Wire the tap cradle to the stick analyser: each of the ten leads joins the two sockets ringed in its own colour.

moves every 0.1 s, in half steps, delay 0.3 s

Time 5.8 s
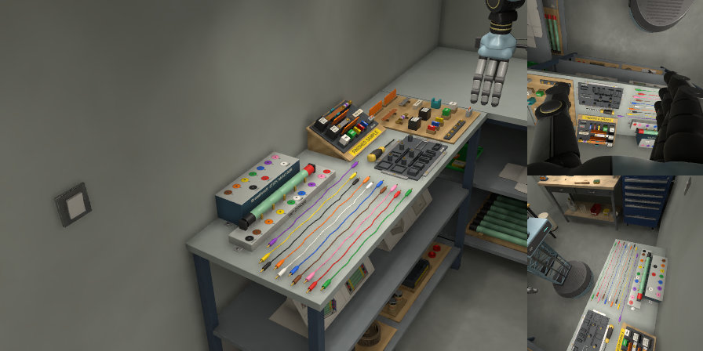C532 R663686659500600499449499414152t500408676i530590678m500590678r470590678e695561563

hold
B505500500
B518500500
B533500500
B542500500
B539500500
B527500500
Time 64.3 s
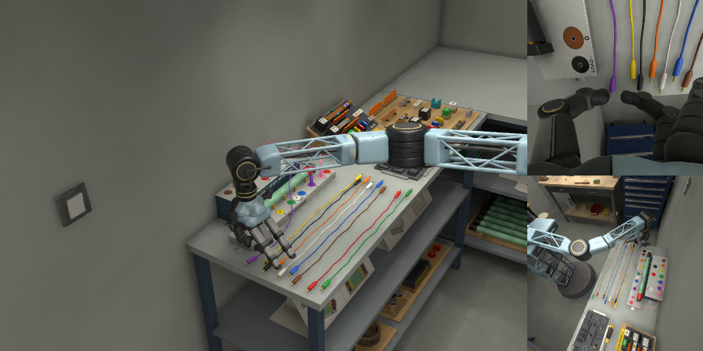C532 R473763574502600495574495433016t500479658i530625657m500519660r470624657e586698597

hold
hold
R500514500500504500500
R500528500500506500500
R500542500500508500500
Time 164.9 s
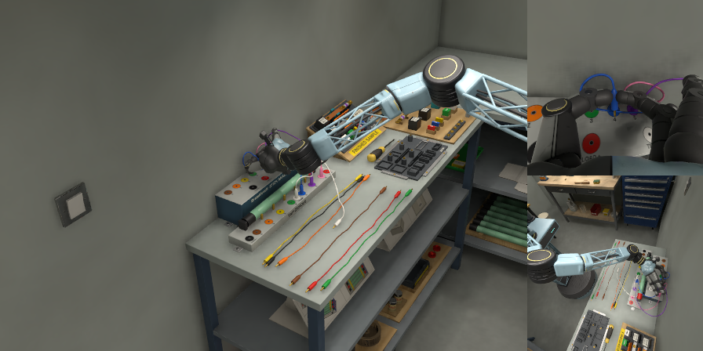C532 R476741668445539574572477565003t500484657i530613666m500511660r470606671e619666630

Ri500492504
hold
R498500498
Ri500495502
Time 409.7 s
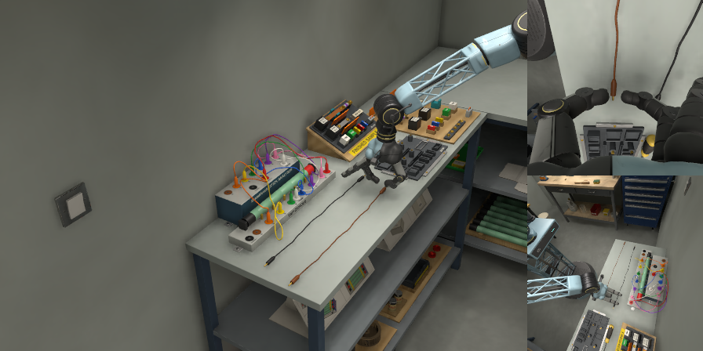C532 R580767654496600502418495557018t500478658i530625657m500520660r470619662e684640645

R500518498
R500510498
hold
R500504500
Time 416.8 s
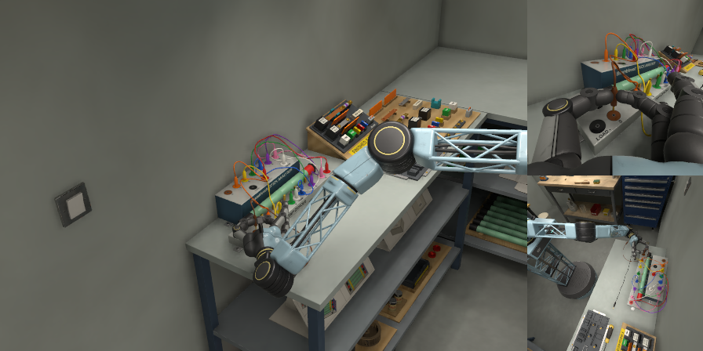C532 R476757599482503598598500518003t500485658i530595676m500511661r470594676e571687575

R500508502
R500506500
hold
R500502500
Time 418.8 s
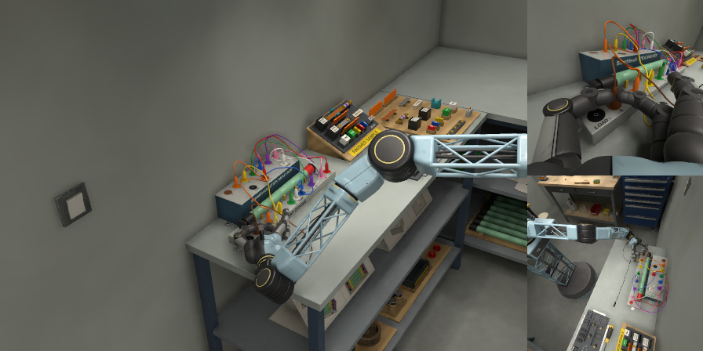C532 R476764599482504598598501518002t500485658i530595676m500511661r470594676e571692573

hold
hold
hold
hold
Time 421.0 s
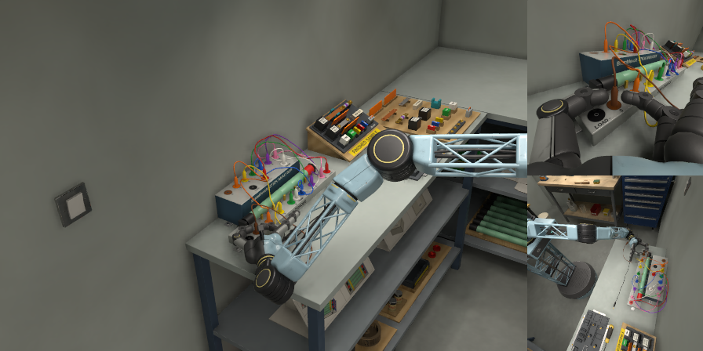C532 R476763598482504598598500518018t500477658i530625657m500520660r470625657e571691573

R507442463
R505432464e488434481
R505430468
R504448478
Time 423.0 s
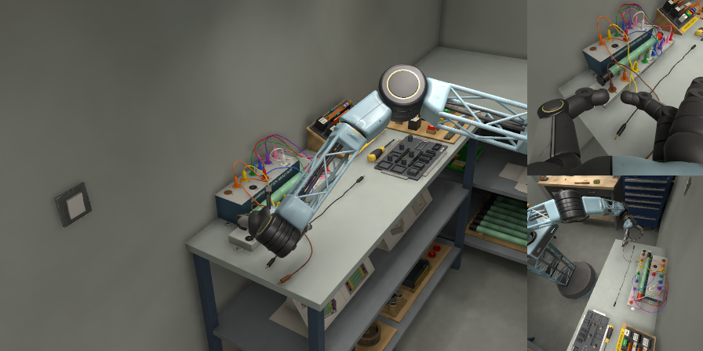C532 R484740576485549586599513510017t500479658i530623658m500519660r470625656e575647575

R519520470447522507500
R521522468449526507500
R519524470451530508500
R519528472453532506500e529546557
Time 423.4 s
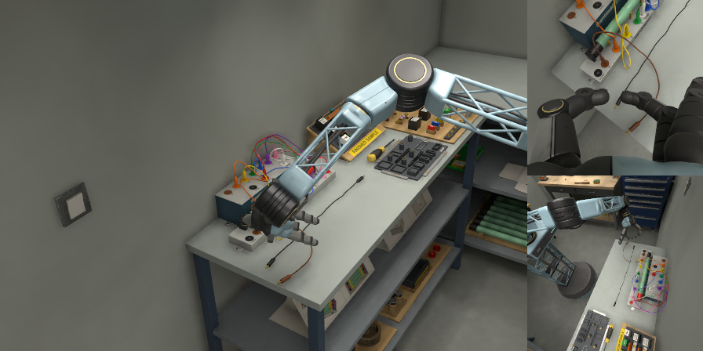C532 R488743568491577563598518492017t500479658i530623658m500519660r470625656e582647587

R516530473455536504500e529556555
R516534473457538504500e526558549
R516536473460542502500
R516538475464544501500
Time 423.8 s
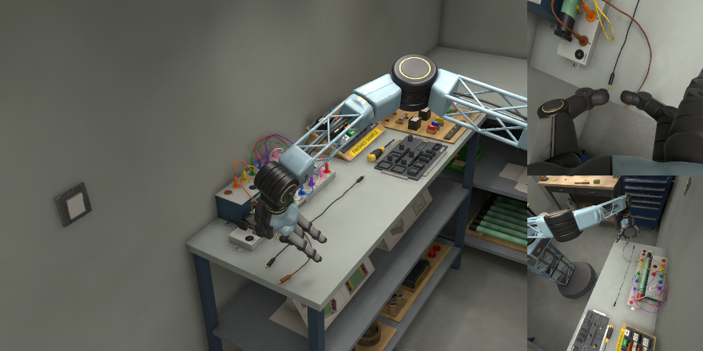C532 R492747561496593536593517467017t500479658i530623659m500519660r470625656e587652598

R514538479468544499500
R512538483476538498500
R507532489482528496500
R505528490490516497500
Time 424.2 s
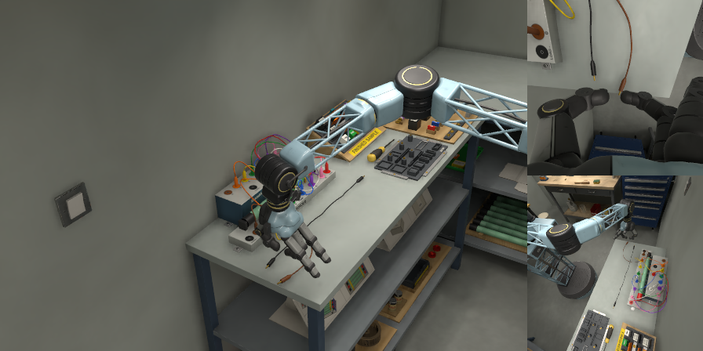C532 R495754555501600510578505438017t500479658i530623659m500519660r470625656e592663607

R505524494
R502516496
hold
R500500500
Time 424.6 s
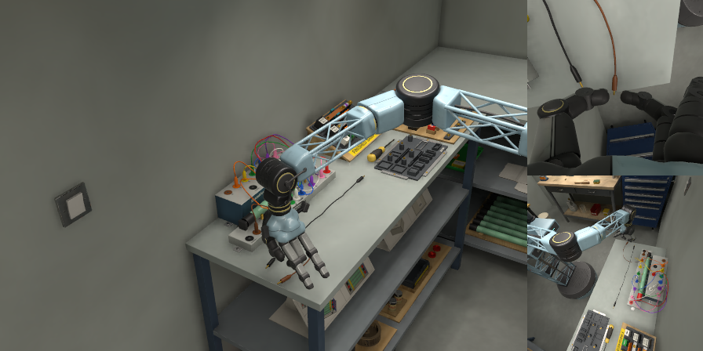C532 R497761552504600496564495423017t500479658i530623659m500519660r470625656e594670610

hold
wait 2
R500514500
R500528500
R500542498
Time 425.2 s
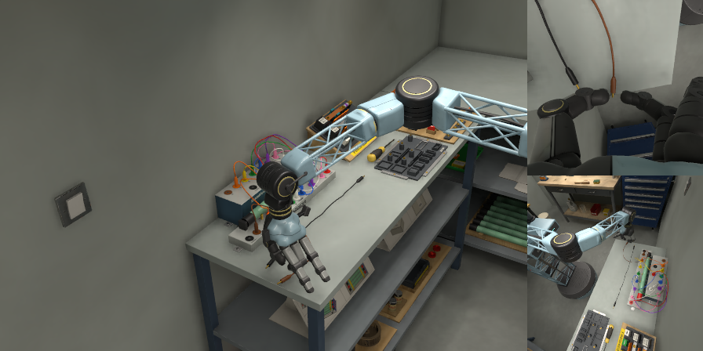C532 R497763551504600496563494423017t500479658i530623659m500519660r470625656e594671610

R502544498e498532500
R502540500e500528500
R500530502e500516502
R500518500e498510498
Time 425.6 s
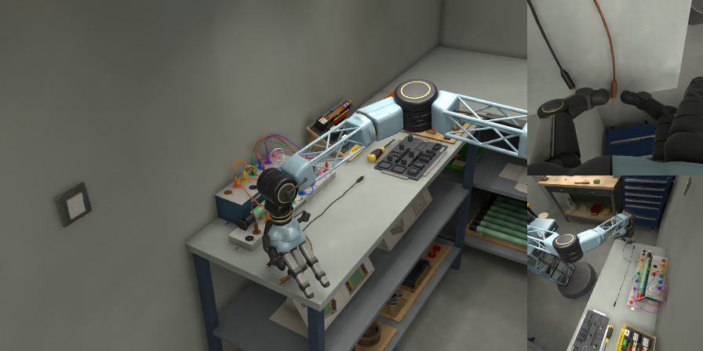C532 R497769551504600496564494423017t500479658i530623659m500519660r470625656e593674609

R500510498
hold
hold
hold
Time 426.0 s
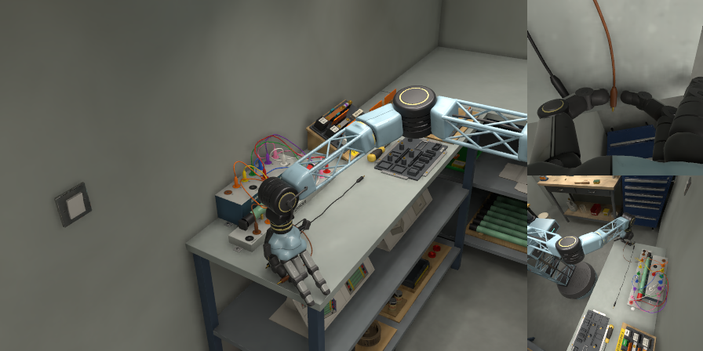C532 R497774551504600496563494423017t500479658i530623659m500519660r470625656e593678609

R502498500t500503500i500502498m500497500
R502496500t500505500m500495500
hold
Rt500504500m500495500
Rt500503500m500495500
Rt500503500m500495500
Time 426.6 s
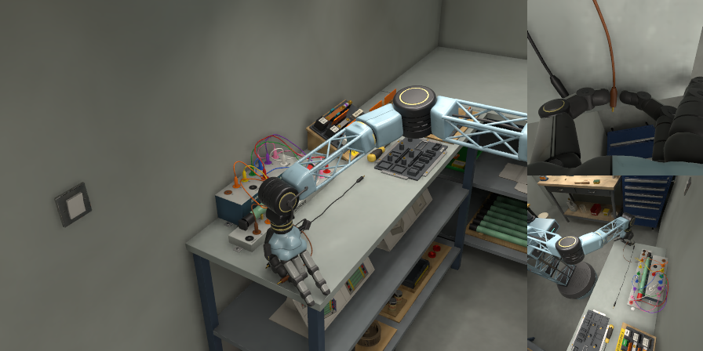C532 R497774551504600496563495423012t500481658i530622659m500516660r470625656e593678609

Rt500502498i500502498m500495497r500498502
R500498500t500503497i500499500m500494495r500494505
R500492500t500503498i500499501m500495497r500493505
R500480500r500495504
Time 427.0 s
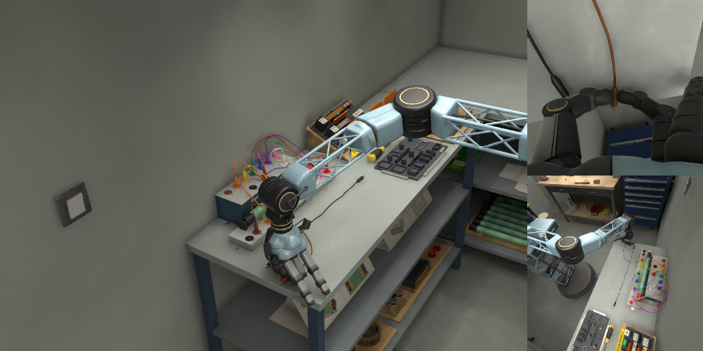C532 R497774551504600496563495423004t500484658i530622660m500512660r470625656e593678609

R500464500t500504499i500502498m500494498r500497503
R500454500t500505498i500500499m500493497r500497502
R500466500
R500486500t500506497i500495503m500492496r500497502
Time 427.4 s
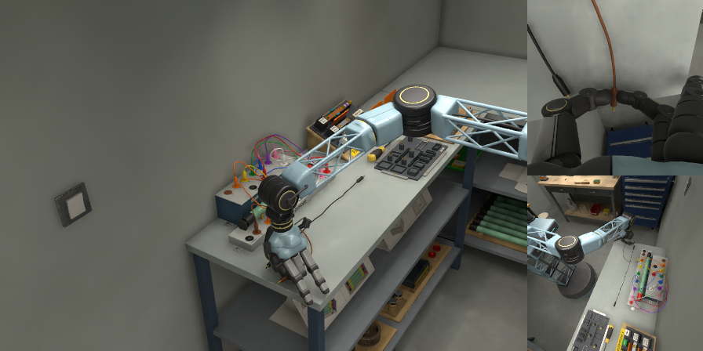C532 R497772551504600496563495423004t500484657i530619662m500512660r470618662e593677609

R500500500i500495504m500491495
Rm500490495r500498502
R502496502t500507496i500497503m500489494r500497502
R505474512500494500500
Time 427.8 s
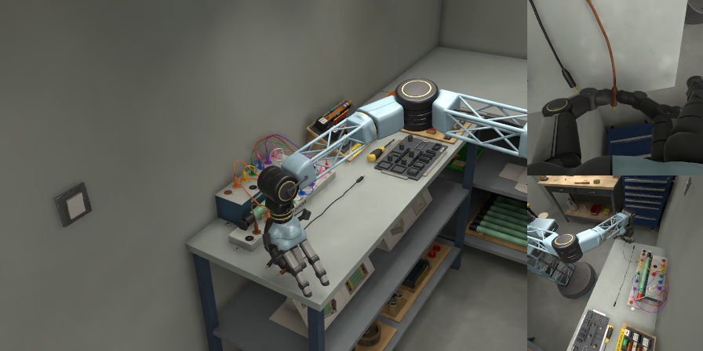C532 R497766551503600496563495423004t500484658i530618662m500512660r470615664e594673610

R509450531500486500500t500508496i500497502m500487493r500498502
R519424558502472502500e537464535
R526414585502462502500t500509495i500498501m500486492r500498502
R531414601506458501500i500498501m500485491r500499500
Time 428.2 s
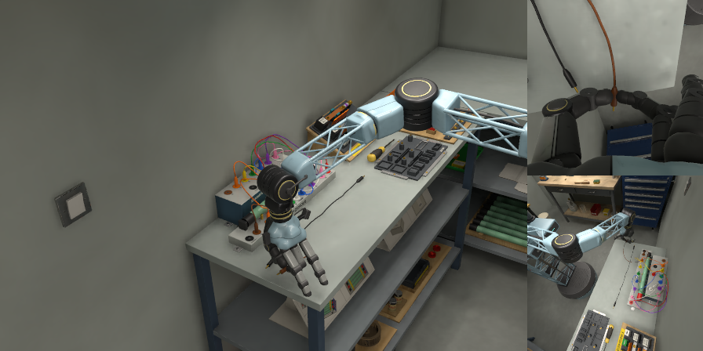C532 R497764552504600496565495424003t500485658i530613666m500512660r470612667e594672610

R531418605510458501500t500510494i500498501m500484491r500501499
R529424603514460499500i500498501m500484490r500500499
R526426607516460499500t500511494i500498501m500483490r500497502e550450529
R524426609520462500500e550448525
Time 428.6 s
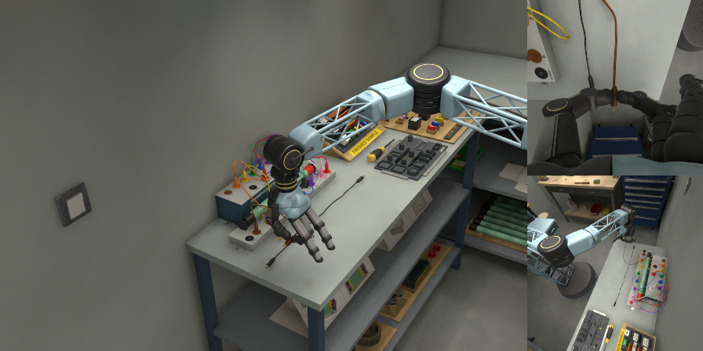C532 R502748567502600499581497441003t500485658i530610668m500511660r470611668e604663619

R524430611526466498500t500512493i500498501m500482489r500496503e549442518
R522430612530468499500i500498501m500481488r500496502e543438512
R520434612532470497500
R516436616534474497500t500513492i500498502m500479487r500498501
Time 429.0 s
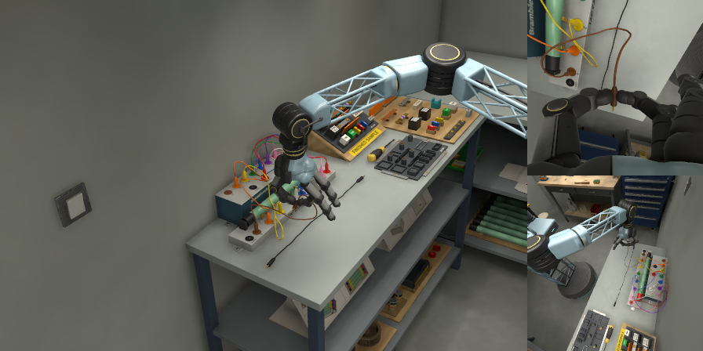C532 R508733589500599510594503467003t500485658i530608669m500511660r470609669e615652625

R512438616538478497500
R506440615540480498500t500514491i500497502m500478485r500498501e527446494
R499444616542482498500e521456494
R487450619542486500500i500497501m500477484r500497501e511466491
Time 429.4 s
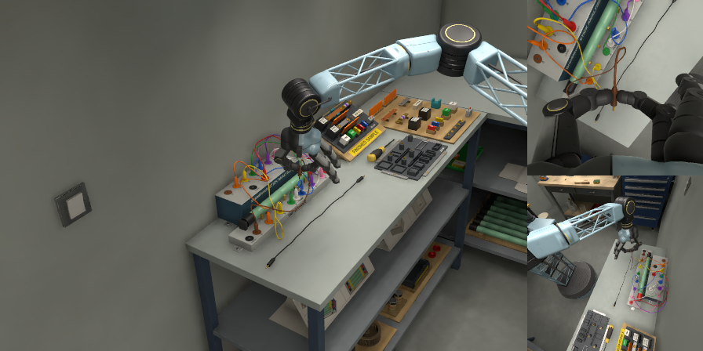C532 R512719613497595531599507489003t500485658i530606670m500512660r470605671e623640627

R471456618544488500500t500515490i500498501m500476484r500498501e493476485
R444474607544488500500e464496477
R420494589546490500500t500516490i500498501m500475483r500498501e435518466
R395524551546492502500e404544453
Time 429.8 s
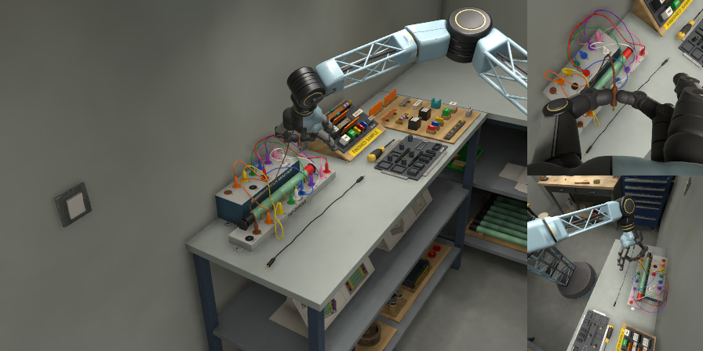C532 R512708638492583555600506504003t500485658i530602673m500511661r470603672e628631626

R382546511546494504500t500517489i500497501m500474482r500497502
R382562477546494504500t500517488i500497501m500473480
R387568458546494506500
R397574444546496506500t500518488i500498501m500472480r500497501
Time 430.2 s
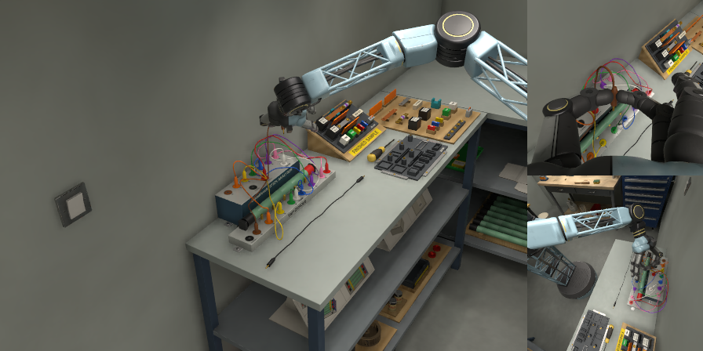C532 R497705657488563576599503513003t500485658i530600673m500511661r470601673e617634620

R401578437545496508500m500471479r500497501
R408580433543496508500
R418580432541496508500t500518487i500498501r500499501
R429574437537498507500
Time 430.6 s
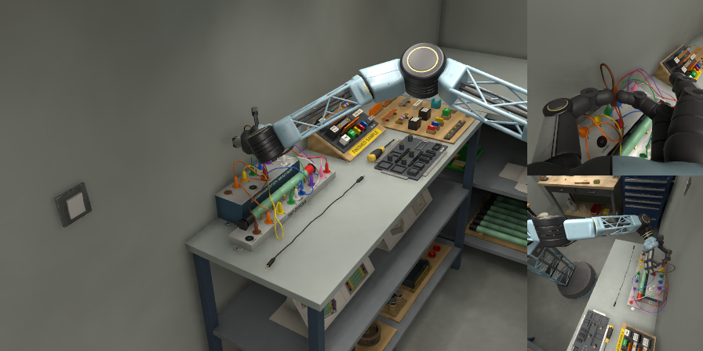C532 R475718652485538591599500516003t500485658i530597675m500511661r470598675e592650604

R443568445532498507500
R462552458522498506500
R478538472
R490522483
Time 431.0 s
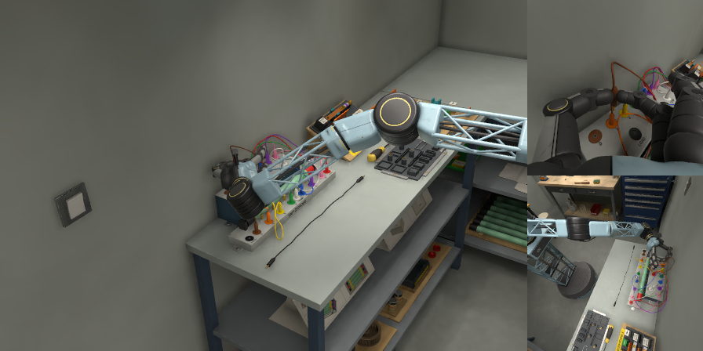C532 R459732640483511598599499517003t500485658i530596676m500511661r470596676e574674581

R495512491
hold
R500500500500498500500
hold
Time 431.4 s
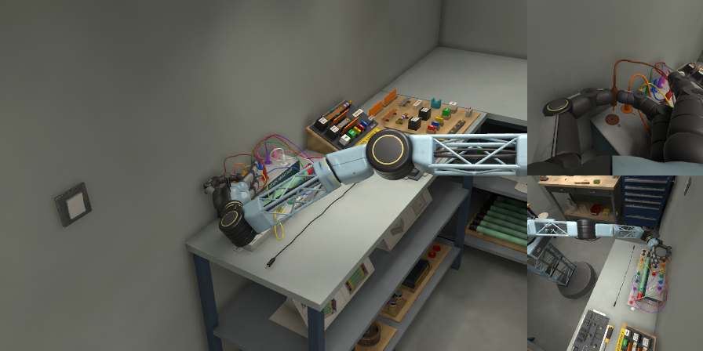C532 R453740634483501599599500517003t500485658i530595676m500511661r470596676e569689569

hold
hold
Rt500519487i500508496m500470478r500508496
Ri500517490r500517490
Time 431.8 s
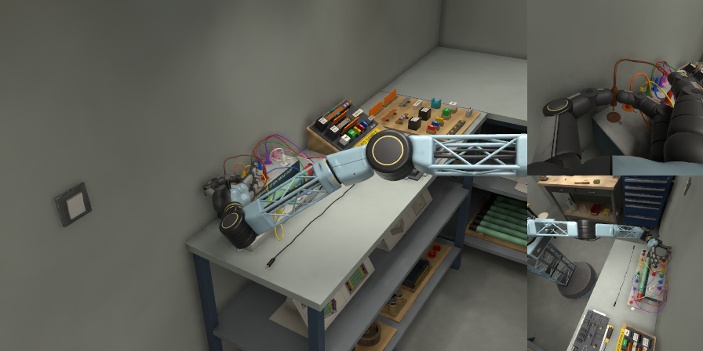C532 R453741634482501598598500518003t500485658i530595676m500511661r470596676e569689569

Ri500517490r500517490
Ri500516489r500516489
Ri500512491r500516488
Ri500509493r500513490
hold
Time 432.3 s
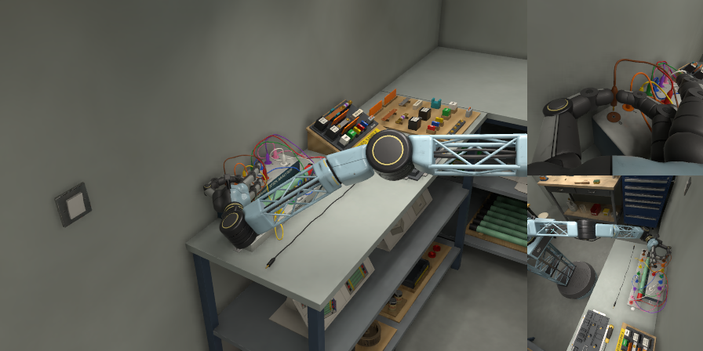C532 R453741634482501598598500518003t500485659i530609668m500511661r470610668e569689569

Ri500504498
hold
hold
R502506498
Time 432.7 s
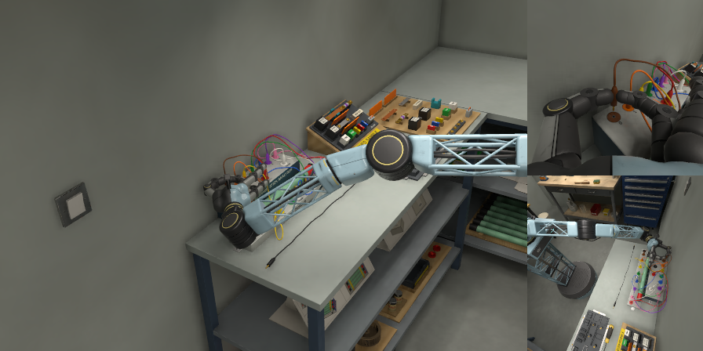C532 R453741634482501598598500518003t500485659i530621659m500511661r470625657e569689569

R502512498
R502516498
R500514498
R500512498
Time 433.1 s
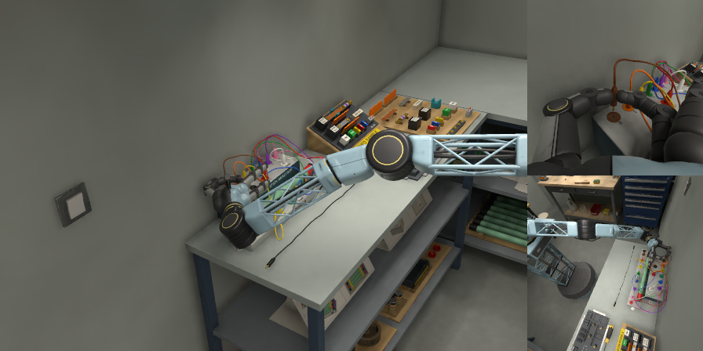C532 R453741634482501598598500518003t500485659i530624658m500511661r470626655e569689569

R500510500
R502508502
R502508500
hold
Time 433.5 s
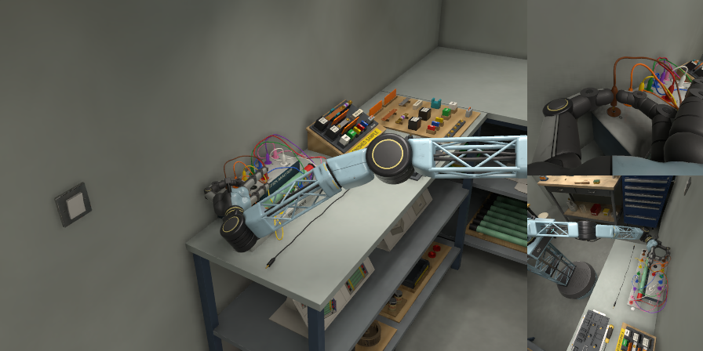C532 R453744633482501598598500518003t500485659i530623658m500511661r470626655e569691568

hold
hold
R500506500
R500512500
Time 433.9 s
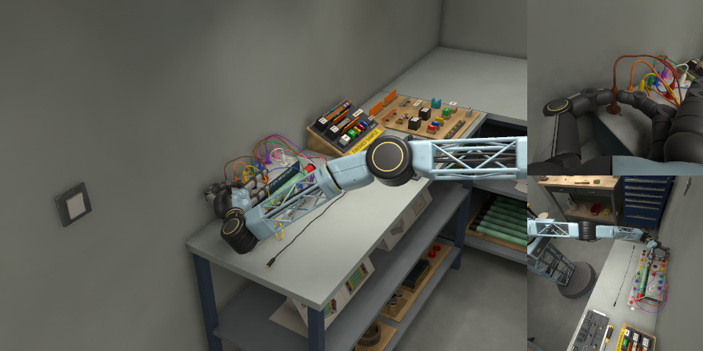C532 R453746633482501598598500518003t500485659i530623658m500511661r470626655e569693568

R500522500
R500530500
R500528500
R500528498
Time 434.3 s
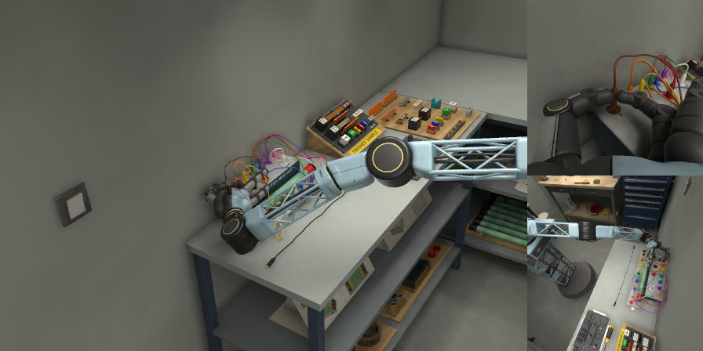C532 R453746633482501598598500518003t500485659i530623658m500511661r470626655e569693567

hold
hold
hold
hold
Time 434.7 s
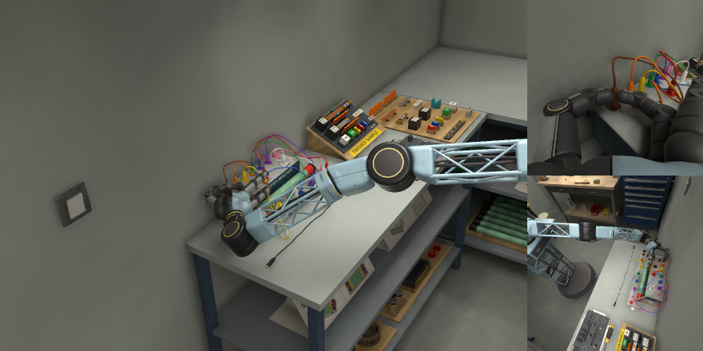C532 R453749633482501598598500518002t500485659i530623658m500511661r470626655e569696565

hold
R498508498
R500498498
R500496498
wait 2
